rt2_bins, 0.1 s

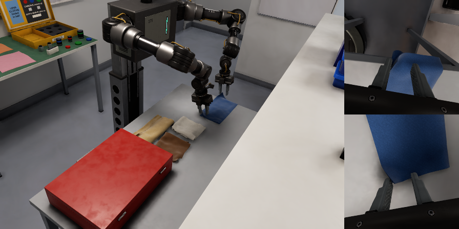R 476 30 37, 16 18 -97, 98 3 17, 36. L 464 300 36, 17 -5 -98, 98 6 17, 36. Base. Camera 1027 -1113 941, -45 66 -60, 80 60 7

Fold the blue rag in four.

0 127 127 135 131 128 128 172 127 129 136 126 128 128 171 128 128 128
